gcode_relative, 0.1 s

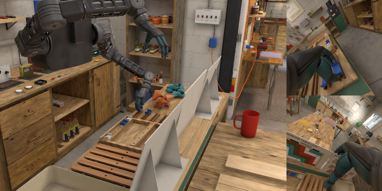R 592 9 590, 0 0 -100, 100 0 0, 96, tips 15 -12 123, 21 106 124, 4 106 125, -13 107 122. L 179 471 65, 2 -9 -100, -20 97 -9, 42, tips 15 -18 124, 23 -75 125, 6 -75 125, -10 -41 58. Base. Camera 1283 -1053 866, -54 76 -35, 81 58 2

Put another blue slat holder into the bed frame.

T2 G91 G1 X0.5 Y-1.3 Z13.4 A0.0 B0.0 C0.0 S27.0
T2 M100 (ring) 0.0 -0.9 -1.1
